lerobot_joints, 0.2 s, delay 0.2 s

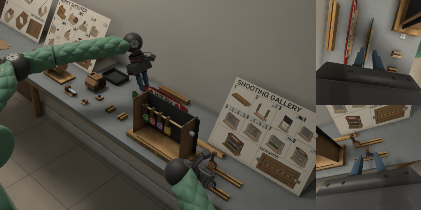R joints 84 74 -77 135 -135 74 69, 699 -343 107, 80 -4 -60, -6 -100 0, 32. L joints 98 34 -91 68 -67 83 -59, 972 187 103, -2 -37 -93, -100 5 0, 24. Torso joints 463. Base. Camera -214 -821 1124, 64 50 -58, 64 -77 4
{"right_j1.pos": 83.8, "right_j2.pos": 73.7, "right_j3.pos": -76.8, "right_j4.pos": 135.5, "right_j5.pos": -135.2, "right_j6.pos": 74.2, "right_j7.pos": 69.3, "right_grip.pos": 29, "left_j1.pos": 97.8, "left_j2.pos": 34.1, "left_j3.pos": -91.0, "left_j4.pos": 68.2, "left_j5.pos": -66.8, "left_j6.pos": 83.5, "left_j7.pos": -59.1, "left_grip.pos": 22, "t1.pos": 462.7, "forward.pos": 0.0, "left.pos": 0.0, "turn_left.pos": 0.0}

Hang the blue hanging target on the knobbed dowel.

{"right_j1.pos": 83.9, "right_j2.pos": 73.5, "right_j3.pos": -76.7, "right_j4.pos": 135.3, "right_j5.pos": -135.1, "right_j6.pos": 74.4, "right_j7.pos": 69.3, "right_grip.pos": 29, "left_j1.pos": 97.8, "left_j2.pos": 34.1, "left_j3.pos": -91.0, "left_j4.pos": 68.2, "left_j5.pos": -66.8, "left_j6.pos": 83.5, "left_j7.pos": -59.1, "left_grip.pos": 22, "t1.pos": 462.7, "forward.pos": 0.0, "left.pos": 0.0, "turn_left.pos": 0.0}
